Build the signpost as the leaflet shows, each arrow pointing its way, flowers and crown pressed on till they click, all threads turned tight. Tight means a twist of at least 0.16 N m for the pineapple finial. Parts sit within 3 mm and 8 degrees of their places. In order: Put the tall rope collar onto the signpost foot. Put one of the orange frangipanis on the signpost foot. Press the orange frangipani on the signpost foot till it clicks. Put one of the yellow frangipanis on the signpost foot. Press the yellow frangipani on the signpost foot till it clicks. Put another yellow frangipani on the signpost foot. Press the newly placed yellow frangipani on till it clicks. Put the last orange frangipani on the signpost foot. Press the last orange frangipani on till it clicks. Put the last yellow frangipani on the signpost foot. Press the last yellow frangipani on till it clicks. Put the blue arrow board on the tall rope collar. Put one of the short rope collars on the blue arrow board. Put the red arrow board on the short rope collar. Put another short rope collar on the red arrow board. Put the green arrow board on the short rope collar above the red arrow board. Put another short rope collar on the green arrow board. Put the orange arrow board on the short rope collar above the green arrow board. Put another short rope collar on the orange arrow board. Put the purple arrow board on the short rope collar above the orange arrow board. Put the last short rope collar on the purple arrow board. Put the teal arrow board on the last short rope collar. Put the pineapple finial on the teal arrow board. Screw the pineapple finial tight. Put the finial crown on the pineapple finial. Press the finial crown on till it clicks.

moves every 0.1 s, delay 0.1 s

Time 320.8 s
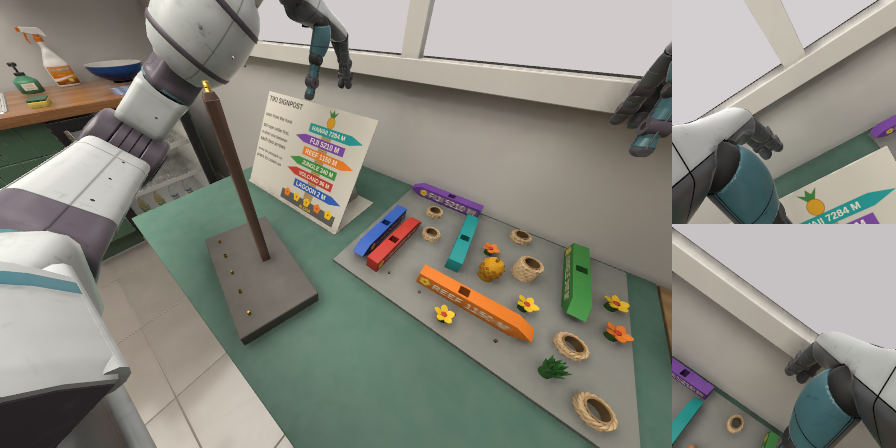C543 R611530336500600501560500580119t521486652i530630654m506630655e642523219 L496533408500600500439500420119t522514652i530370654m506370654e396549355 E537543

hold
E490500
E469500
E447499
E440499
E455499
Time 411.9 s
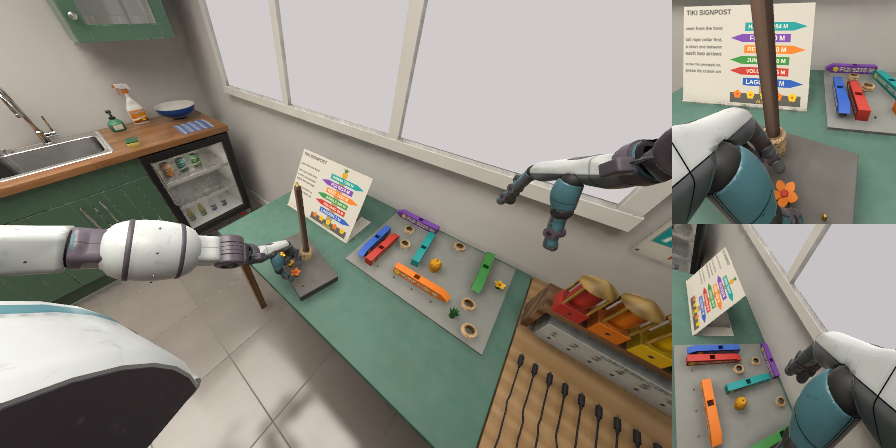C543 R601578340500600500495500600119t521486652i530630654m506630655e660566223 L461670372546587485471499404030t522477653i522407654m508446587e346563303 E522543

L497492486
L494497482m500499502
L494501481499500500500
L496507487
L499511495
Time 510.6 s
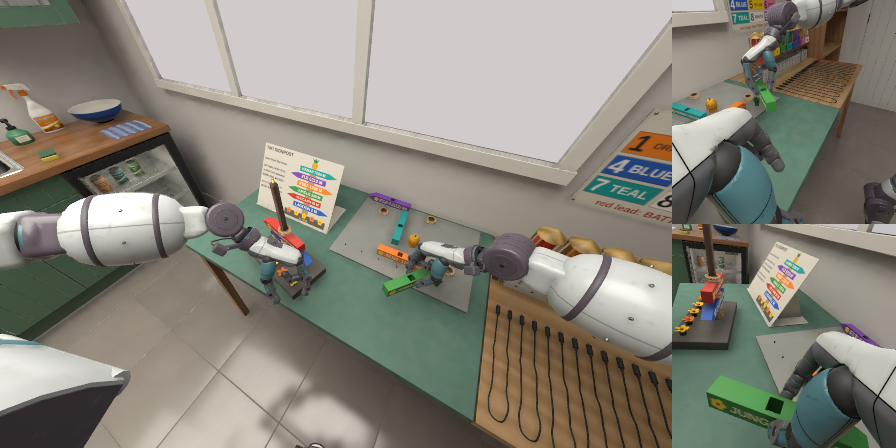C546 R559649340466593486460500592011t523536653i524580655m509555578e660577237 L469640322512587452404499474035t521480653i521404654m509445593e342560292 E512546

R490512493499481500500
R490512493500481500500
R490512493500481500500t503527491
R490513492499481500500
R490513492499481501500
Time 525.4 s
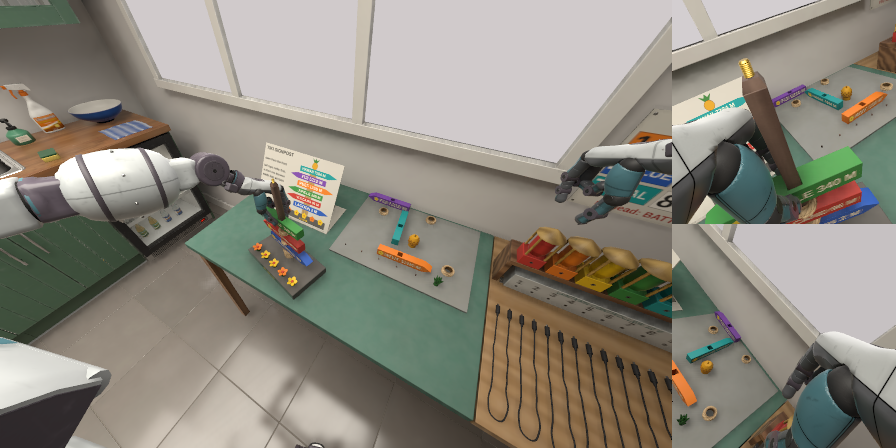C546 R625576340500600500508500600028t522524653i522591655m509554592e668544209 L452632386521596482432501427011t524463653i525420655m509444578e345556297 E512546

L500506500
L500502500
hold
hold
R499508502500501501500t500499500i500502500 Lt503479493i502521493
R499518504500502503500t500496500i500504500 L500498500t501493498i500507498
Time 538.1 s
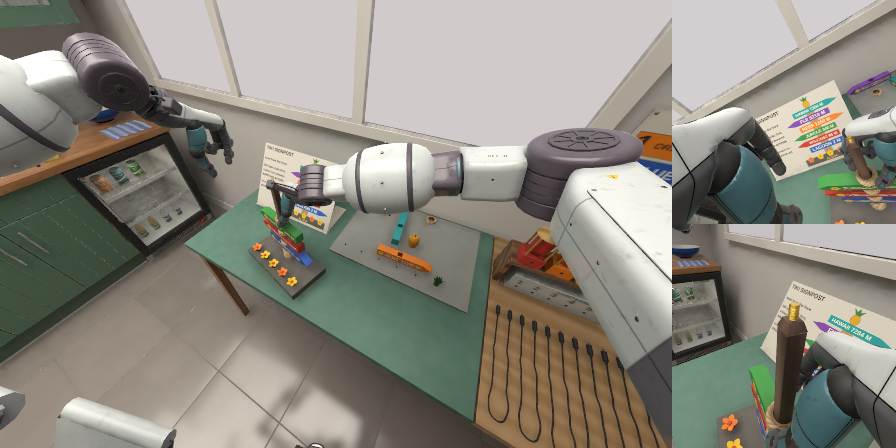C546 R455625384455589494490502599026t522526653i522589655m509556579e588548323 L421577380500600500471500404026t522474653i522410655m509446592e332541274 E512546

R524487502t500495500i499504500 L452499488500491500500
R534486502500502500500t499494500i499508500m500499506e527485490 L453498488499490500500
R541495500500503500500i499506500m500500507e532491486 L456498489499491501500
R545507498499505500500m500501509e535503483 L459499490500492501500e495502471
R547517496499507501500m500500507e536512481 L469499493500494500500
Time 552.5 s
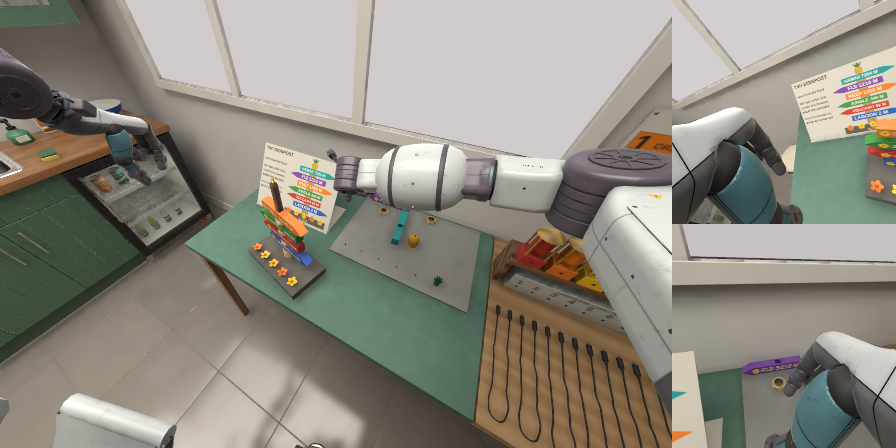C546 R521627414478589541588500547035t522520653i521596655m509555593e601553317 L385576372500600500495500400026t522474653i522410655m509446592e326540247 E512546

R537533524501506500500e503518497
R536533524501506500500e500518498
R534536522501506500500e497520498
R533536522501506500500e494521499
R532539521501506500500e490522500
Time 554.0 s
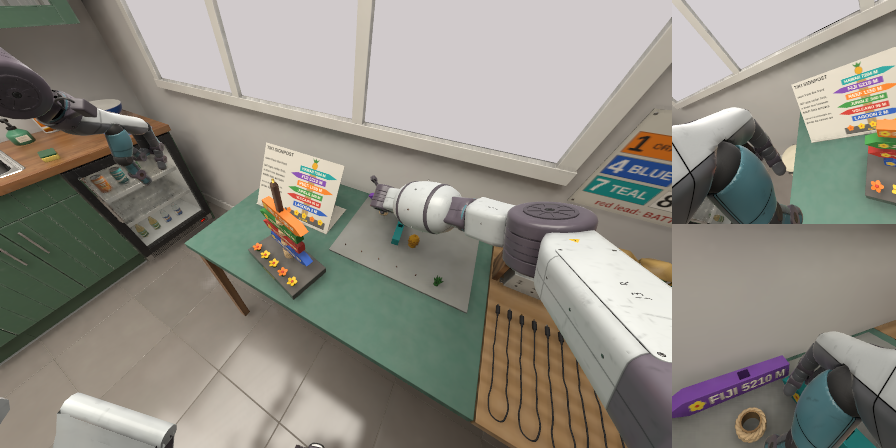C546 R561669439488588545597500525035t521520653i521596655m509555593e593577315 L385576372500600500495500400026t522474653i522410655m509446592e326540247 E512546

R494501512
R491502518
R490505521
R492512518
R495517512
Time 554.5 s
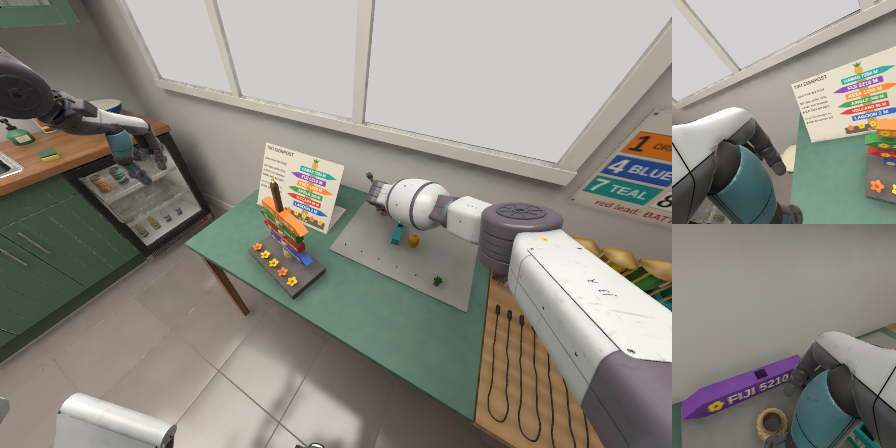C546 R557672448488588545597500526035t521520653i521596655m509555593e580581319 L385576372500600500495500400026t522474653i522410655m509446592e326540247 E512546

R498517507
R500513504
R500507502
hold
hold
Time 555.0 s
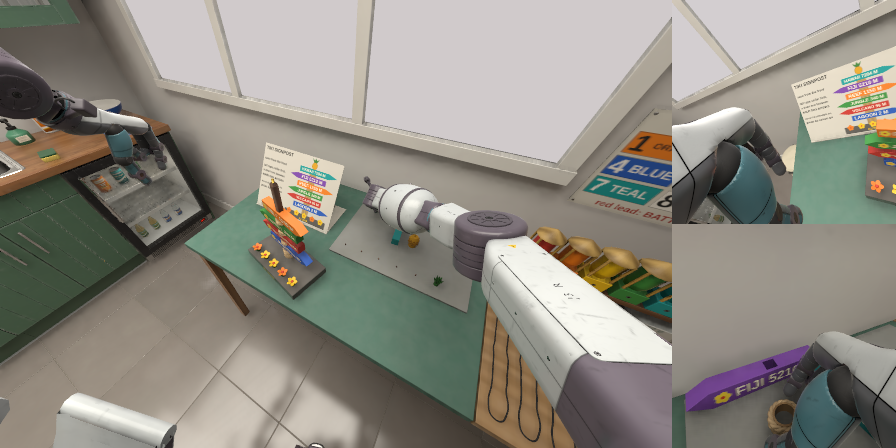C546 R557678450488588545597500525035t521520653i521596655m509555593e572585319 L385576372500600500495500400026t522474653i522410655m509446592e326540247 E512546

R499501500t500502500i500498500
R499502500t500505500i501494500
R499503499
Rt500504500i501494500
Rt500503500i501494500
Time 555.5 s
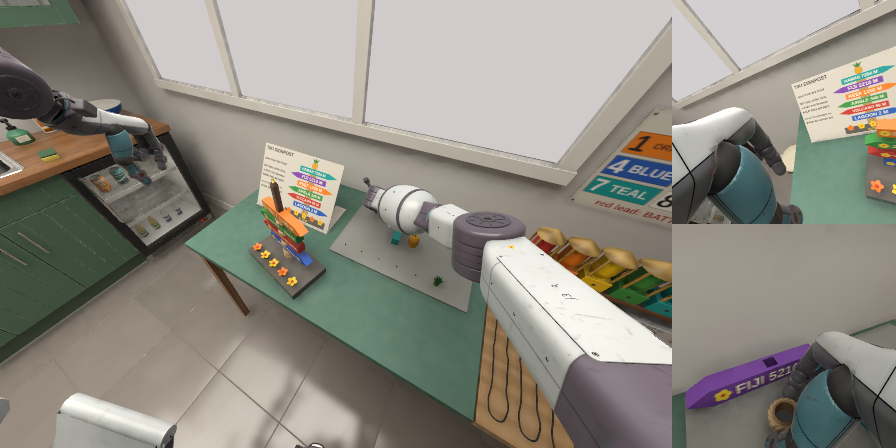C546 R556679450488588545597500525027t522525653i522590655m509555593e572586319 L385576372500600500495500400026t522474653i522410655m509446592e326540247 E512546

Rt500503500i501494500
Rt500499500i500499500
Rt500505499i500495499m500500499
Rt501511498i501490497m500499496
Rt501515498i502486497
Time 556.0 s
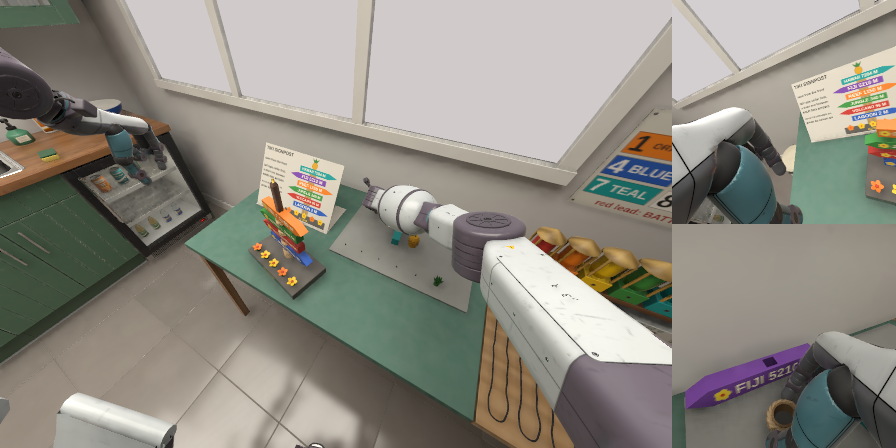C546 R556678450488588545597500525024t522526653i523586655m509554592e572586319 L385576372500600500495500400026t522474653i522410655m509446592e326540247 E512546

R501500500m500500496
Rm500500496
Rt501514497m500500496
Ri502486497m500500496
hold
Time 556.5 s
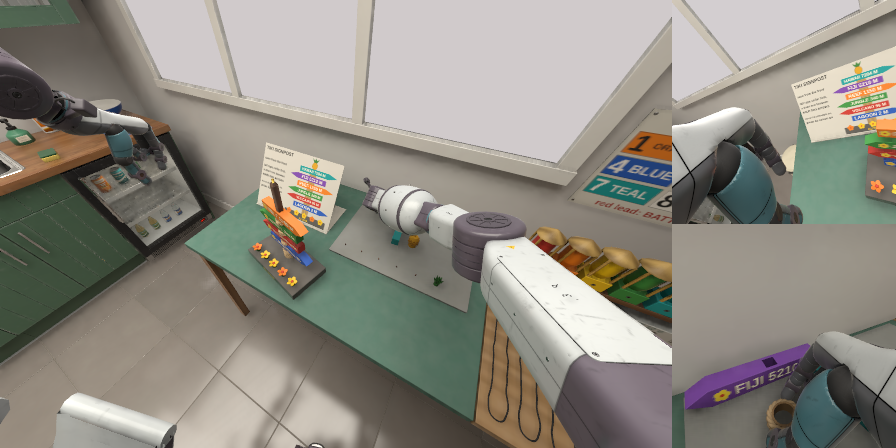C546 R557678450488588546597500525023t522527653i523586655m509554586e572586319 L385576372500600500495500400026t522474653i522410655m509446592e326540247 E512546

Rm500500496
R500496500e503494502
R500488500m500500496
R498476499
R495466495500498500500m500501498
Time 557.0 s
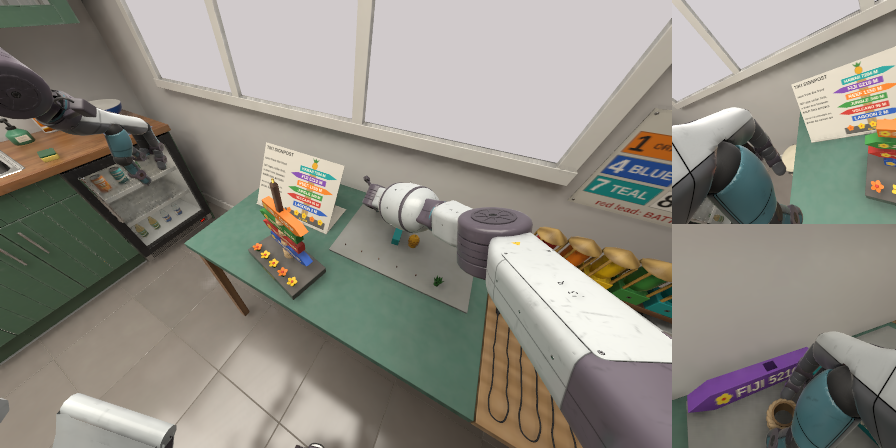C546 R556675450488588546597500525023t522527653i523586655m509554580e574584319 L385576372500600500495500400026t522474653i522410655m509446592e326540247 E512546

R487462489500495500500e531473500
R478463481499493500500e532472498
R470466476499491500500e530475497
R467469475499489501500e527478496
R467468475499489501500e523478496
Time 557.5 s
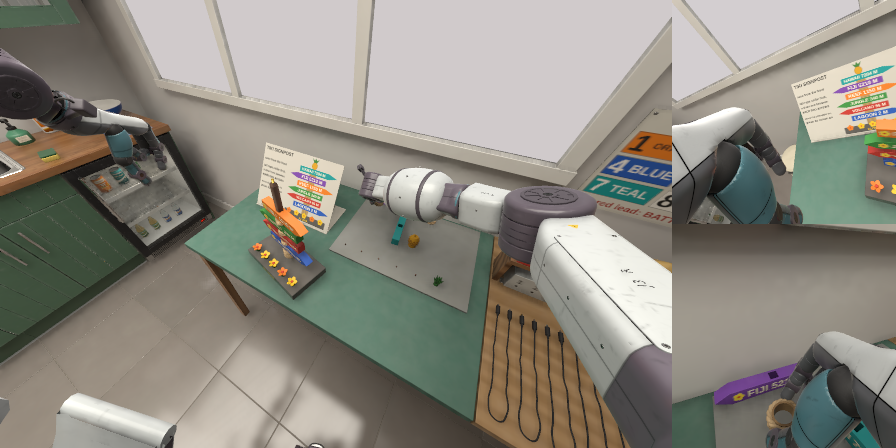C546 R545655441483588545593499536023t522527653i523586655m509555579e589571319 L385576372500600500495500400026t522474653i522410655m509446592e326540247 E512546

R468467475499489501500e519478497
R467469474499489500500e515480497
R467469474499489500500e513481498
R467467475499489501500e511480498
R467468475499490501500e508481499
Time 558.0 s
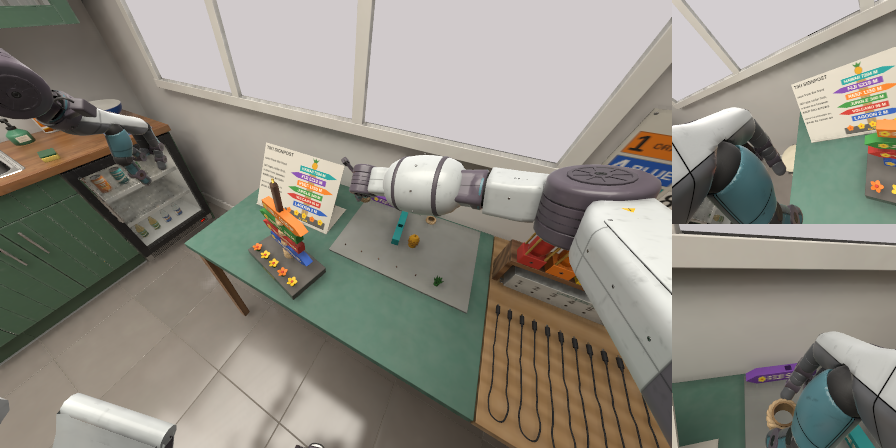C546 R527638427475588540584499554023t522527653i523586655m509555579e599559317 L385576372500600500495500400026t522474653i522410655m509446592e326540247 E512546

R467467475499490500500e506480499
R466470474499489500500e504482500
R466468475499489501500e503481500
R467468475499489501500e502481500
R467467476499489500500e500481501
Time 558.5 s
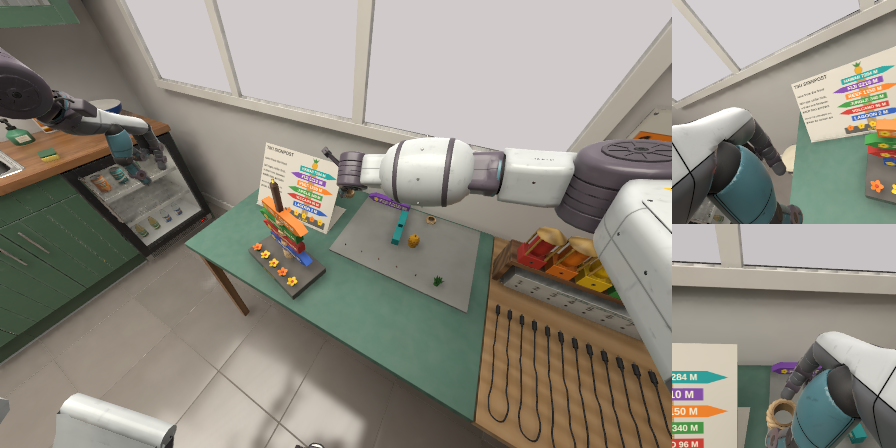C546 R509620413468588534572500569023t522527653i523586655m509555579e603549316 L385576372500600500495500400026t522474653i522410655m509446592e326540247 E512546

R467468475499489500500e498482502
R466468475500490500500e497481502
R466468475500490501500e496481502
R466468475499489501500e495481502
R467468475499489500500e494482502
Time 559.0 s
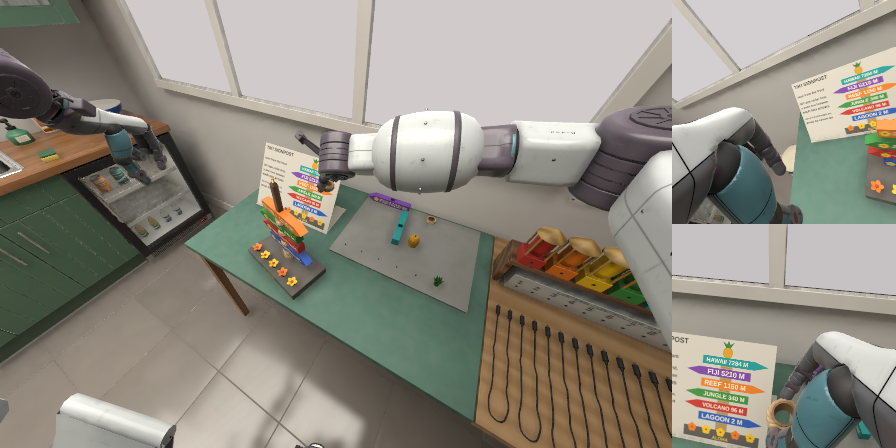C546 R489601397461588527556500583023t522527653i523586655m509555579e601537317 L385576372500600500495500400026t522474653i522410655m509446592e326540247 E512546

R467467475499489500500e492481502
R468468475499489500500e491481502
R468470476500490500500e490482502
R470471478500491501500e491483502
R475476481499492500500
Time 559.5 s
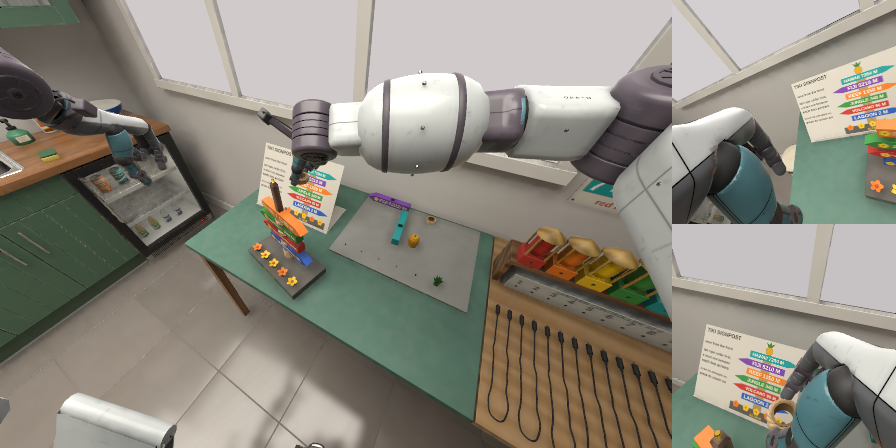C546 R471584384457588519539499592023t522527653i523586655m509555579e595527319 L385576372500600500495500400026t522474653i522410655m509446592e326540247 E512546

R483483487499494500500
R490490493
R497497497
R500499499500499501500
hold
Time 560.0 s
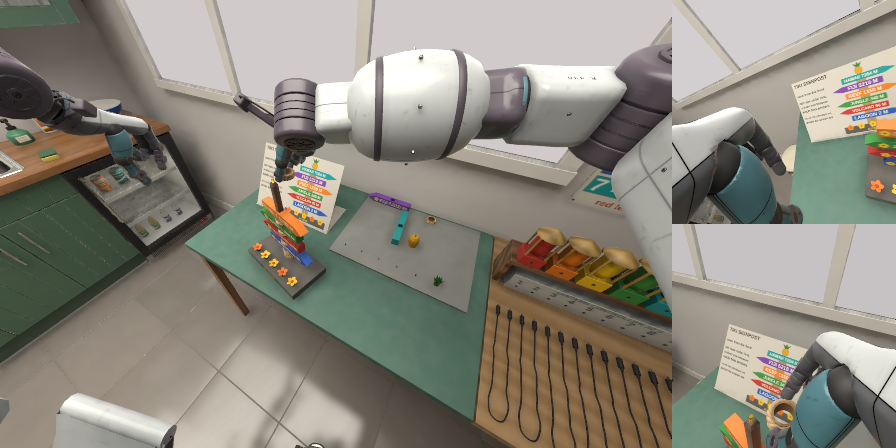C546 R466579379456588516534500594023t522527653i523586655m509555579e594524319 L385576372500600500495500400026t522474653i522410655m509446592e326540247 E512546

hold
R492501503500500499500
R483503507
R475506510499500498500e473499510
R473509511499500498500e469499510
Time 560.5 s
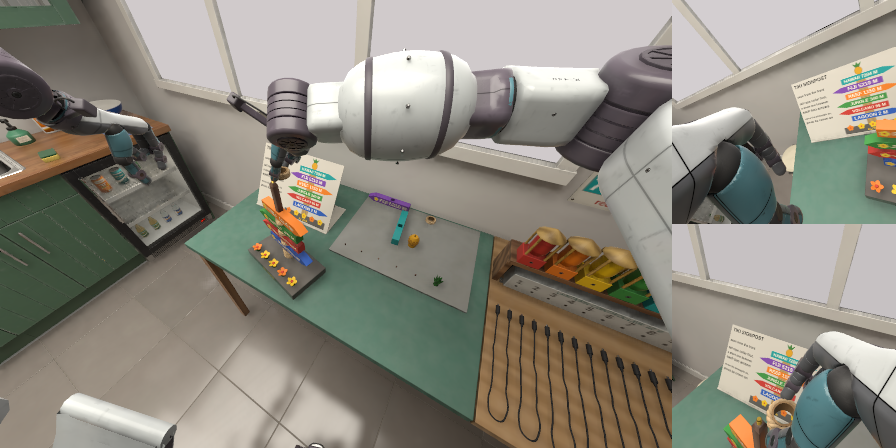C546 R460580382457589515533500594023t522527653i523586655m509555579e586525322 L385576372500600500495500400026t522474653i522410655m509446592e326540247 E512546

R480512508499500498500
R490516504
R498518501
R500518499
R501522499e499511502
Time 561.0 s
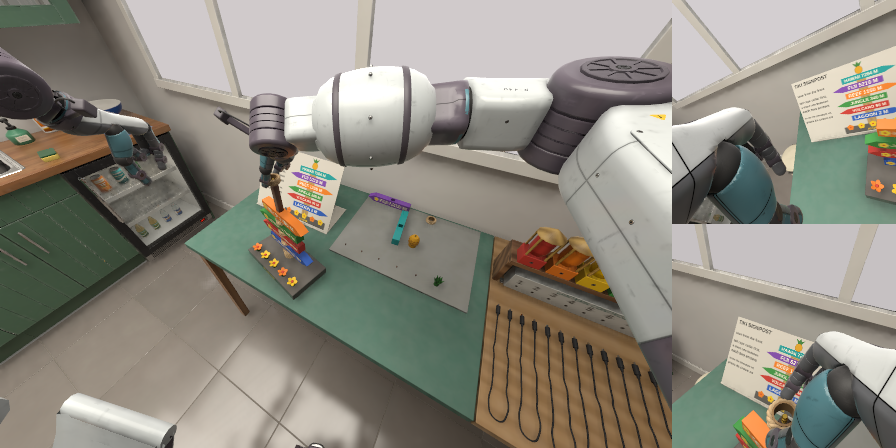C546 R454589384459590514534501594023t522527653i523586655m509555579e580529325 L385576372500600500495500400026t522474653i522410655m509446592e326540247 E512546

R500530500e498514502
R499538500e498521502
R499541500e497524502
R500537499e497522502
R500525500e498516501
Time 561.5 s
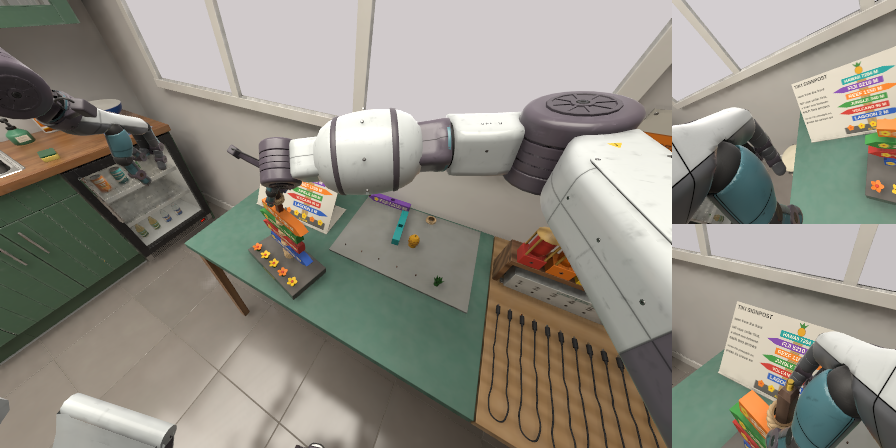C546 R454608384459590514534501594023t522527653i523586655m509555579e579539326 L385576372500600500495500400026t522474653i522410655m509446592e326540247 E512546

R501516500e499510500
R500512500e499507500
R500507500
hold
hold
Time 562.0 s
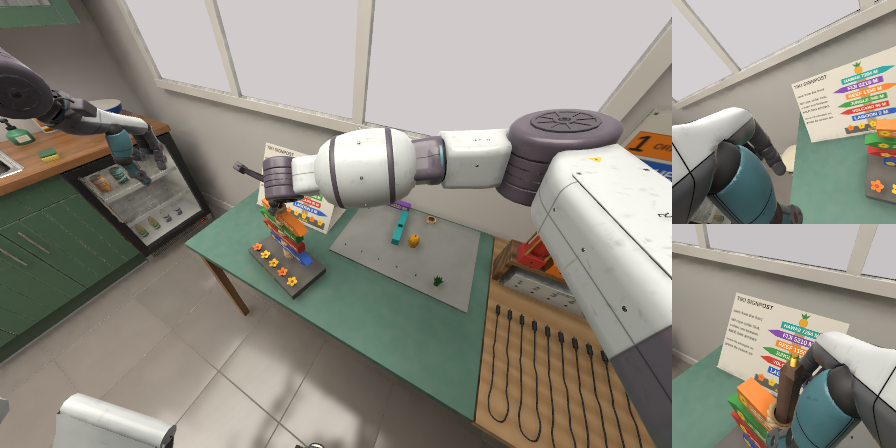C546 R454614384458590514533501594023t522527653i523586655m509555579e578543326 L385576372500600500495500400026t522474653i522410655m509446592e326540247 E512546

Rt502510498i501490498
R500499500t500503500i500496500
R500498500t499500500i500501500
R501497500t499499500
R507493498i500501500
R514489495t500499500
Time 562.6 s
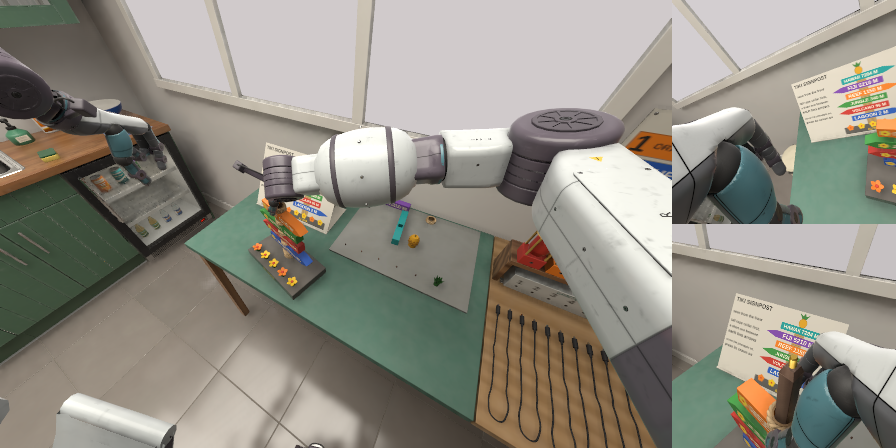C546 R455613384458590514534501594026t521525653i523588655m509555579e580542325 L385576372500600500495500400026t522474653i522410655m509446592e326540247 E512546

R524486494t501497500i500503500e523489493
R532488497500501500500t500493500i499507500m500499504e529488491
R537497506501501499500t500491500i499510500m500500507e530495489
R539510516501501498500t500494500i499508500m500500507e528503489
R540518524500502498500m500500508e525507490
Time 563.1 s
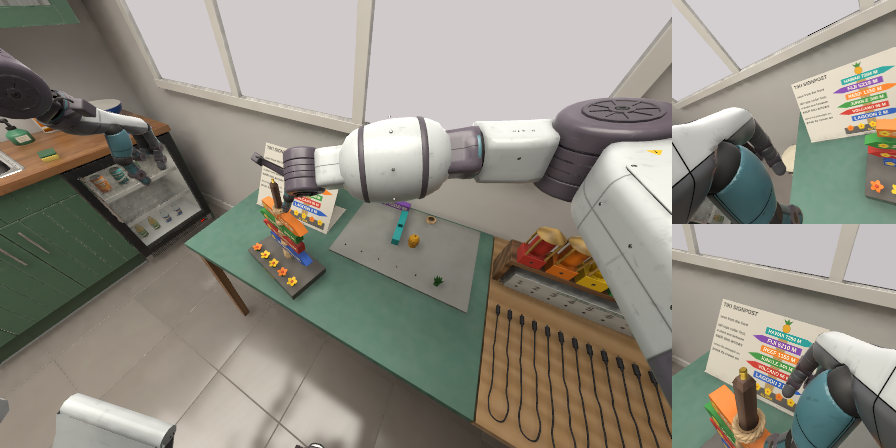C546 R470609384460590516535499594037t521518653i522596655m509555584e594539321 L385576372500600500495500400026t522474653i522410655m509446592e326540247 E512546

R541523527500502499500m500500507e523510491
R541524527501502499500e522510490
R542523527502503498500e519510490
R542523526m500500501e517511491
R542524526501502498500e516512491
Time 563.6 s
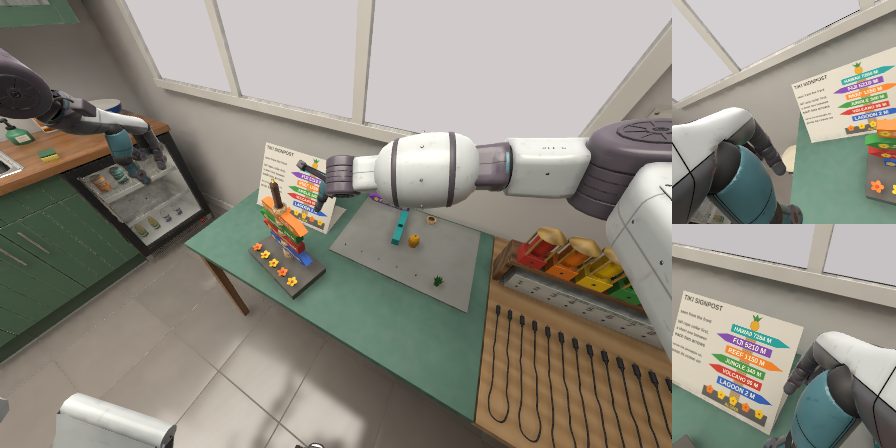C546 R493621399463591519538497592040t522516653i521599655m509555592e605544315 L385576372500600500495500400026t522474653i522410655m509446592e326540247 E512546

R542524527501503498500e514512492
R541523528502503498500e512511493
R542525527502502498500e510512493
R542523528502502498500e509511494
R542521528501503498500e507511495
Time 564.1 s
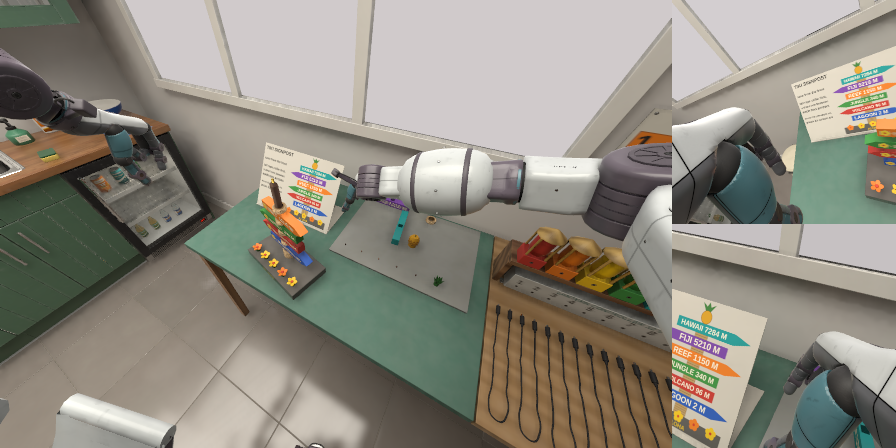C546 R514633412467592521542494591040t522516653i521599655m509554592e611549312 L385576372500600500495500400026t522474653i522410655m509446592e326540247 E512546

R541525526501503498500e505514496
R541523527502503498500e503512496
R541523527502503498500e501512497
R541525527e499514499
R542524527501503498500e497514500
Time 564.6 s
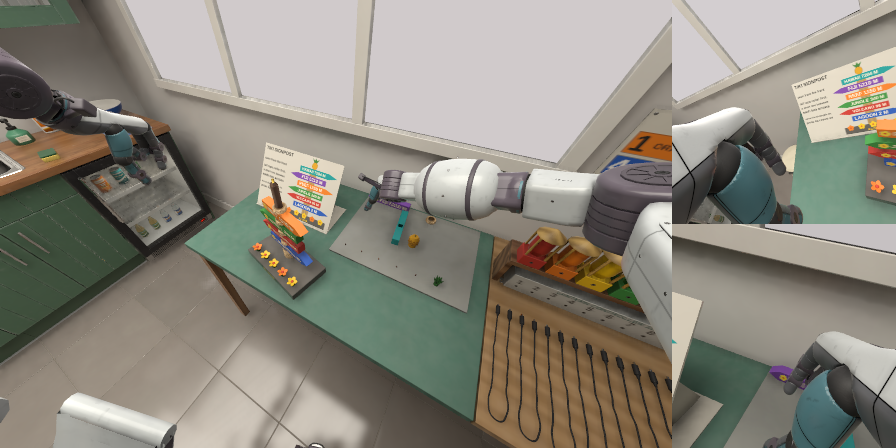C546 R537645428471593525546491589040t522516653i521599655m509554592e612556310 L385576372500600500495500400026t522474653i522410655m509446592e326540247 E512546

R542523527502503498500e494514501
R540524527502503498500e491516502
R539522526501503498500e489516504
R536522523501502498500e488516504
R527515519502502498500e489513504
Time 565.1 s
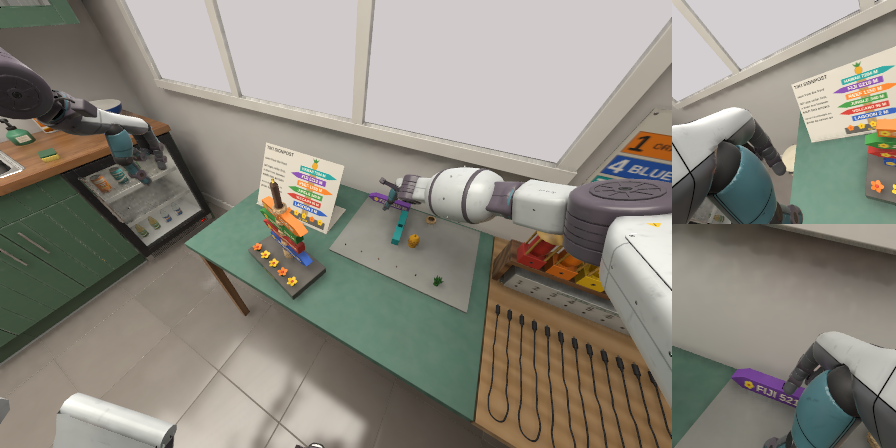C546 R560658442475593527549488586040t522516653i521599655m509554592e609563311 L385576372500600500495500400026t522474653i522410655m509446592e326540247 E512546

R517510513e491509503
R508506505e495506501
hold
hold
R499501500
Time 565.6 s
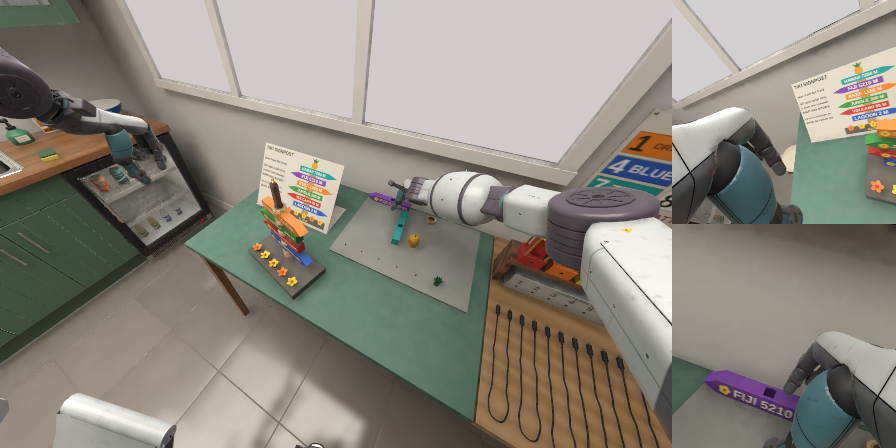C546 R569663448477593529550486585040t522516653i521599655m509554592e605567312 L385576372500600500495500400026t522474653i522410655m509446592e326540247 E512546

R499501502
R496504507
R492509511
R489514515
R488516517
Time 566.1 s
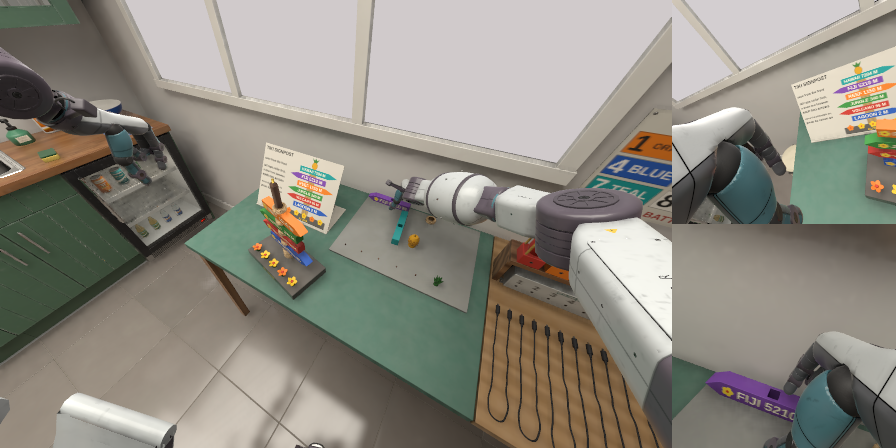C546 R567665451477593529550486585040t522516653i521599655m509554592e600569314 L385576372500600500495500400026t522474653i522410655m509446592e326540247 E512546

R491516512
R497515505
R501511502
R500509500
R496508501
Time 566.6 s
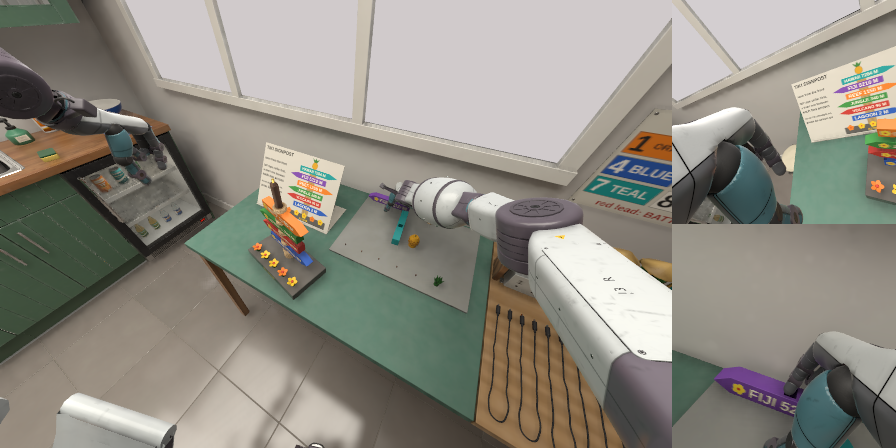C546 R564672456477593529550486585040t522516653i522598655m509554592e589577317 L385576372500600500495500400026t522474653i522410655m509446592e326540247 E512546

R491508504e487503504
R486508506i500501499
R482508507
R481508505i501500500
R481507502i501498501
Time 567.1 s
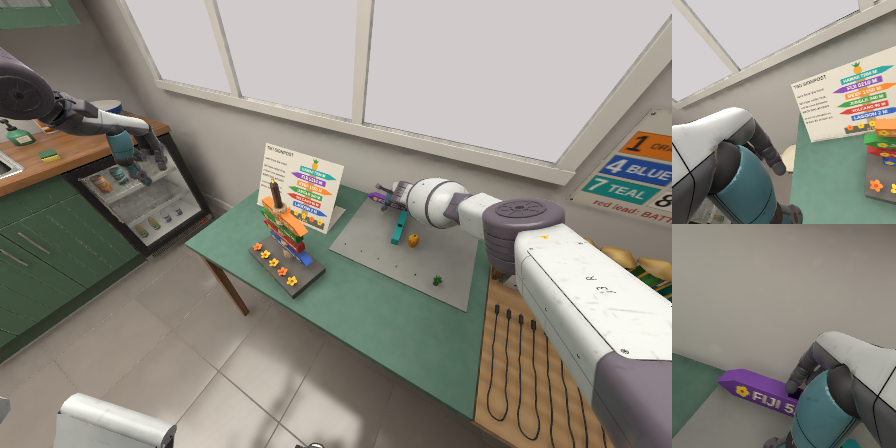C546 R560673459478593531551484584042t522516653i521602654m509554592e582578319 L385576372500600500495500400026t522474653i522410655m509446592e326540248 E512546

R482507497
R484506492i502494501
R486506488i502491501
R487506485i502488500e512494498
R487506484i501487500
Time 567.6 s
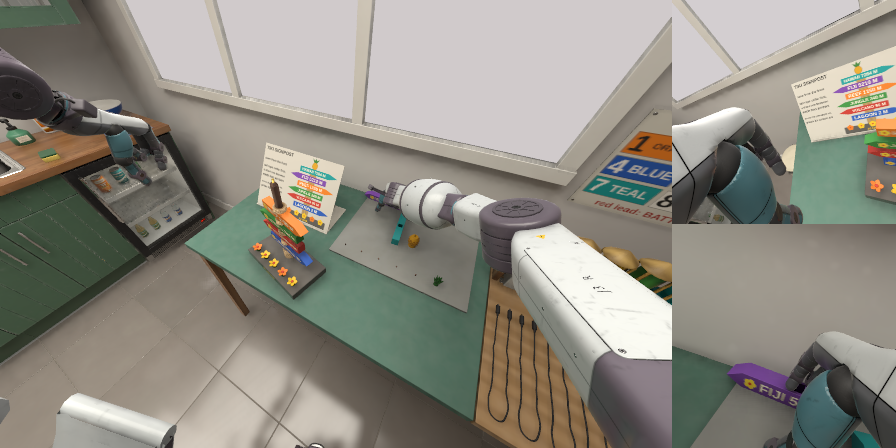C546 R553673457479593531551483584044t522516653i521607655m509554592e584578319 L385576372500600500495500400026t522474653i522410655m509446592e326540247 E512546

R488506485i501490500
R493499490i500501500
R495496493i499504500
R497493494i499505500
R500487498
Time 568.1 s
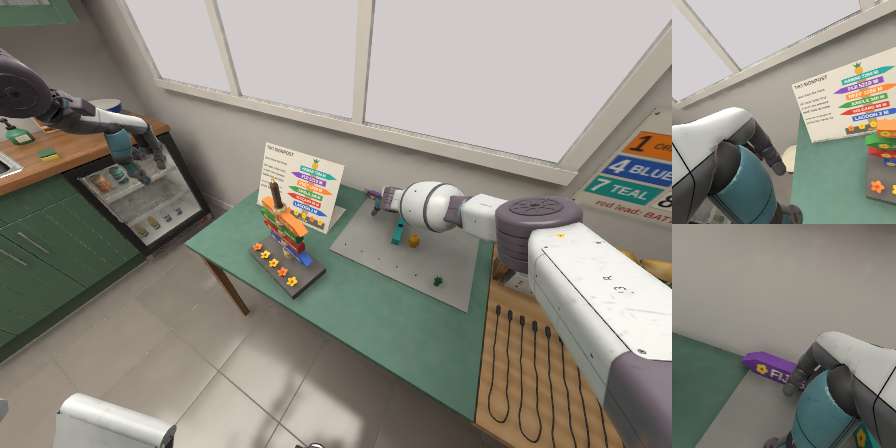C546 R548674450478593529551485585039t522517653i522596655m509554592e589576317 L385576372500600500495500400026t522474653i522410655m509446592e326540247 E512546

R505482502499500501500e508484501
R510483503497500503500
R521488506495500505500
R530494509493500506500
R529498509494499506500
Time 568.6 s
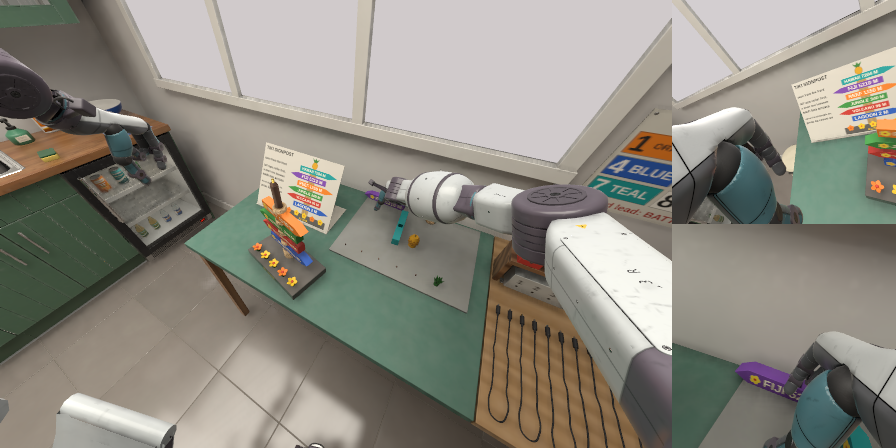C546 R553665451474593526551491585040t522517653i521599655m509554592e594569317 L385576372500600500495500400026t522474653i522410655m509446592e326540247 E512546

R521498507496499504500
R511500503498500502500
hold
hold
hold
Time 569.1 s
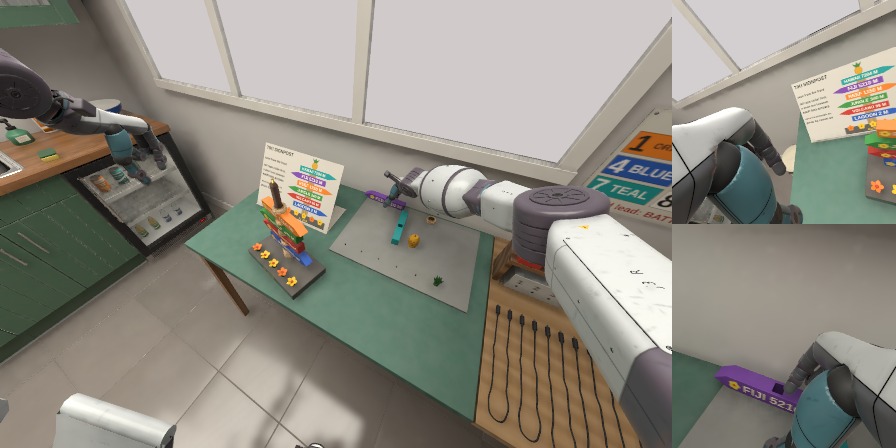C546 R562664453468593520551500586040t522517653i521599655m509554592e594570317 L385576372500600500495500400026t522474653i522410655m509446592e326540247 E512546

hold
hold
hold
R500502500499500500500
hold
hold
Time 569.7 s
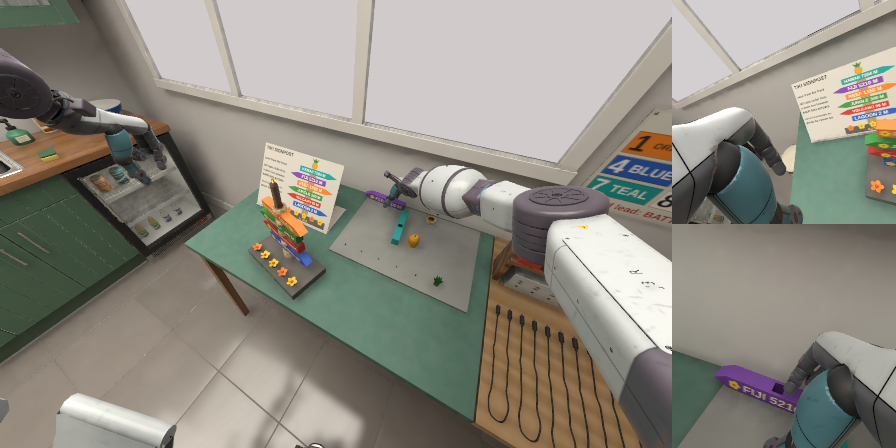C546 R562665453468593519551500586040t522517653i521599655m509554592e593570317 L385576372500600500495500400026t522474653i522410655m509446592e326540247 E512546

hold
R500502502501500498500
R498505505503500496500
R495507507503500494500e483502506
R495508509503501492500
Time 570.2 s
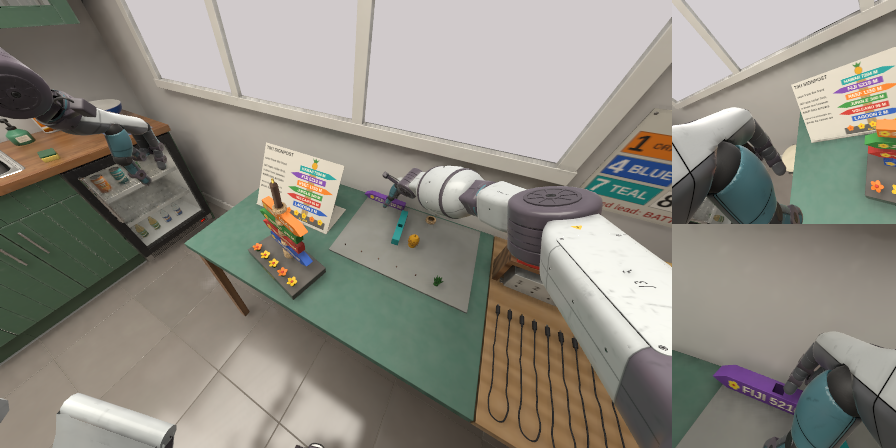C546 R561666455471593521551496586040t522517653i521599655m509554592e589571319 L385576372500600500495500400026t522474653i522410655m509446592e326540247 E512546

R494507510504501492500
R495510508504501493500
R497511506503500494500
R498512503502500496500
R499512501
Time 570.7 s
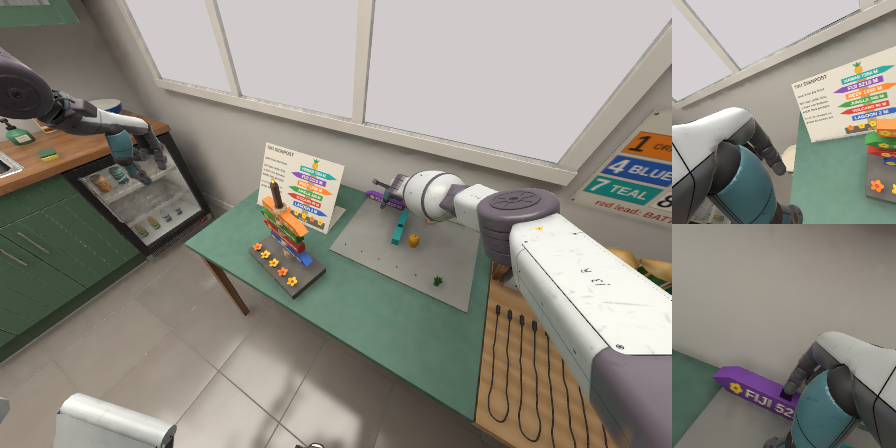C546 R560671459483595526550485585040t522517653i521599655m509554592e579576320 L385576372500600500495500400026t522474653i522410655m509446592e326540247 E512546

R499511501
R500507500
hold
hold
hold
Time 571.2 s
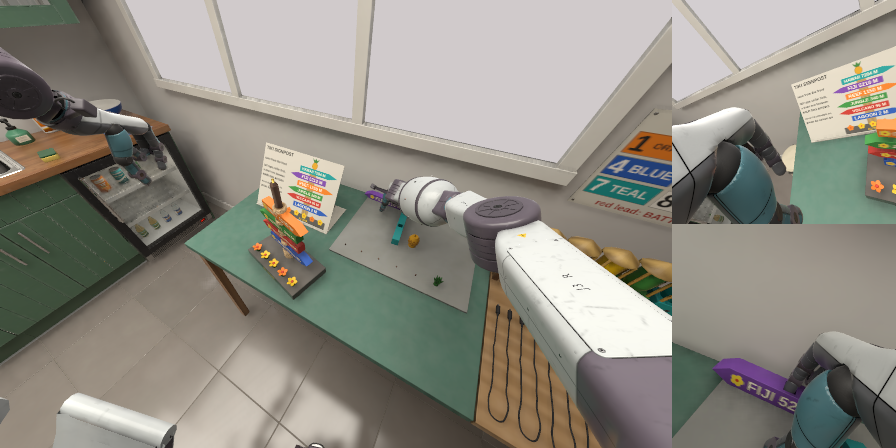C546 R559675459484595527550484585040t522517653i521599655m509554592e577579320 L385576372500600500495500400026t522474653i522410655m509446592e326540247 E512546

hold
R499499501
hold
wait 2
R499500500i501500500
R497501501
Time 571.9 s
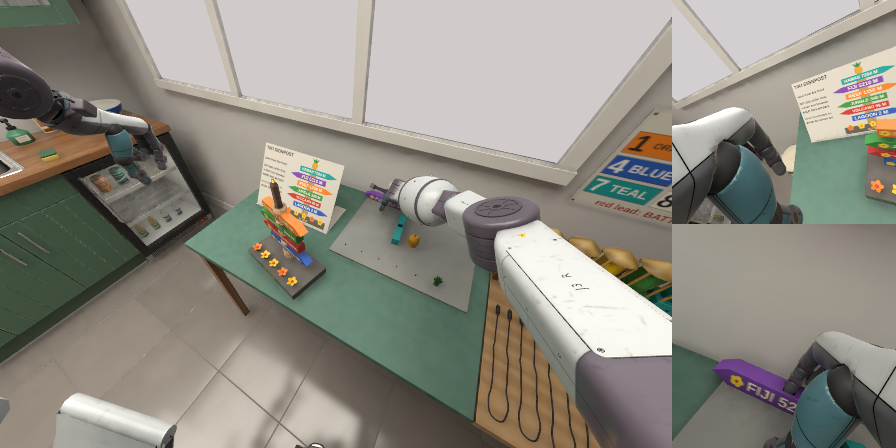C546 R559675460484595527550484585040t522517653i521599655m509554592e577579320 L385576372500600500495500400026t522474653i522410655m509446592e326540247 E512546

R494501502
R491501503
R490501502i500499500
R491501501
R492500500
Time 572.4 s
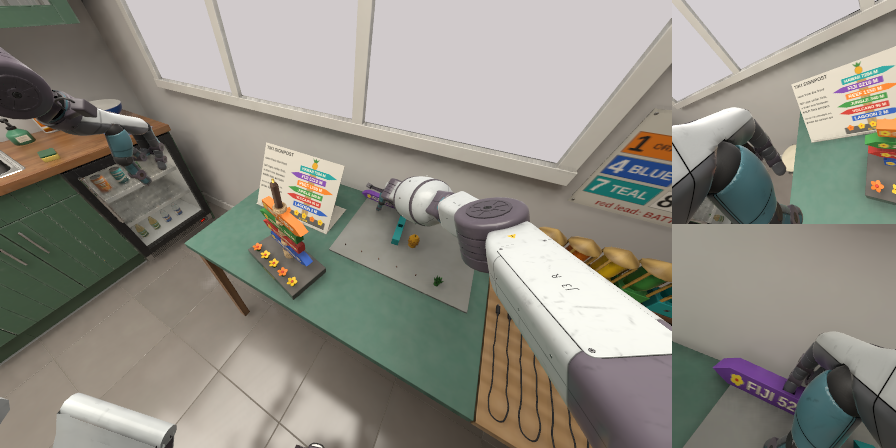C546 R555675461484595527550484585040t522516653i522599655m509554592e573580321 L385576372500600500495500400026t522474653i522410655m509446592e326540247 E512546

R492500498
R492500496
R493500496
Re501495502
R499500499
